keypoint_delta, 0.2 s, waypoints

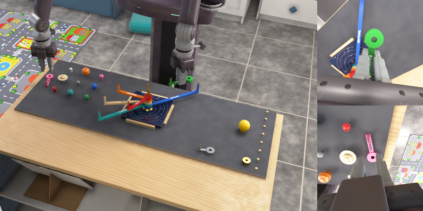R -429 1074 1418, 0 100 0, -100 0 5, 25. L 133 999 1271, 0 100 0, 41 0 -91, 11. Base. Camera 1156, 3 67 75, 100 -5 0

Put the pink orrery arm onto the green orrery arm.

R500500500501499500501500500 L470493505488499507513499491 B500500500
